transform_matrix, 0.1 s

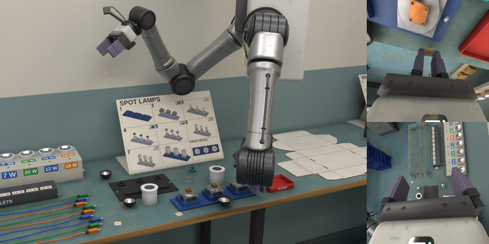R 554 8 493, 63 50 -60, 56 -82 -10, 94. L 22 98 42, 0 0 -100, -80 -60 0, 19. Base. Camera 168 1526 746, 8 -95 -31, -100 -8 1
right matrix: 0.545 0.558 0.626 0.554 0.273 -0.824 0.496 0.008 0.793 -0.099 -0.601 0.493; gripper: 0.094
left matrix: 0.596 -0.803 0.000 0.022 -0.803 -0.596 -0.002 0.098 0.002 0.001 -1.000 0.042; gripper: 0.019
base: 0.000 0.000 0.000

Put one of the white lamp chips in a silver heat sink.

right matrix: 0.544 0.558 0.626 0.555 0.274 -0.824 0.496 0.007 0.793 -0.098 -0.601 0.493
left matrix: 0.560 -0.828 0.000 0.041 -0.828 -0.560 -0.002 0.086 0.002 0.001 -1.000 0.076; gripper: 0.014
